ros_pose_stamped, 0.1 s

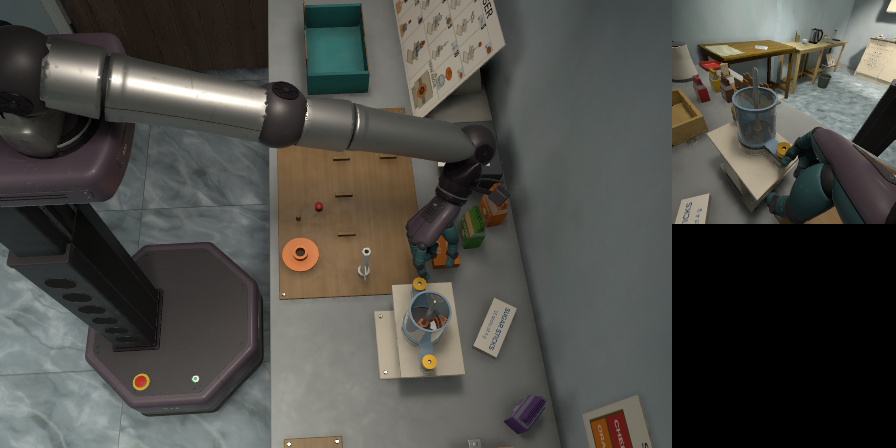R 668 -152 149, 20 -45 -87, -91 -42 1, 23, tips 15 21 125, 15 74 125, 6 43 74, -10 40 66, -22 39 60. Base. Camera 437 -541 1163, 4 43 -90, 100 -6 1
pose: {position: {x: 0.6679, y: -0.1524, z: 0.1488}, orientation: {x: 0.816, y: -0.517, z: 0.215, w: 0.142}}
gripper: {position: 0.0227}
thumb: {thumb_x: 0.0148, thumb_y: 0.0207, thumb_z: 0.1248}
index: {index_x: 0.0152, index_y: 0.0737, index_z: 0.1249}
middle: {middle_x: 0.0063, middle_y: 0.0432, middle_z: 0.0737}
ring: {ring_x: -0.0102, ring_y: 0.0403, ring_z: 0.0658}
little: {little_x: -0.0216, little_y: 0.0392, little_z: 0.0598}
base: {forward: 0.0000, left: 0.0000, turn_left: 0.000}

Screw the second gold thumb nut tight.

pose: {position: {x: 0.6698, y: -0.1510, z: 0.1486}, orientation: {x: 0.825, y: -0.503, z: 0.217, w: 0.139}}
thumb: {thumb_x: 0.0148, thumb_y: 0.0208, thumb_z: 0.1248}
index: {index_x: 0.0148, index_y: 0.0740, index_z: 0.1247}
middle: {middle_x: 0.0063, middle_y: 0.0435, middle_z: 0.0737}
ring: {ring_x: -0.0103, ring_y: 0.0402, ring_z: 0.0658}
little: {little_x: -0.0211, little_y: 0.0393, little_z: 0.0591}
base: {forward: 0.0000, left: 0.0001, turn_left: 0.000}
